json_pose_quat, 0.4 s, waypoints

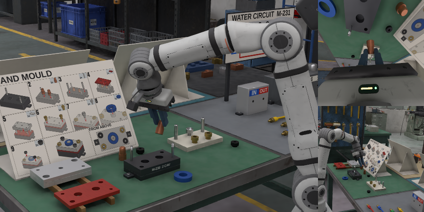R 503 149 127, 17 -46 -87, 95 33 1, 19. Base. Camera -574 1113 624, 71 -63 -30, -66 -75 1
{"arm": {"position": [0.503, 0.149, 0.127], "rotation": [0.208, 0.562, 0.787, -0.144], "gripper": 0.019}, "base": [0.000, 0.000, 0.000]}

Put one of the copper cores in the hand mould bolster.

{"arm": {"position": [0.468, 0.177, 0.119], "rotation": [0.335, 0.391, 0.844, -0.151], "gripper": 0.000}}
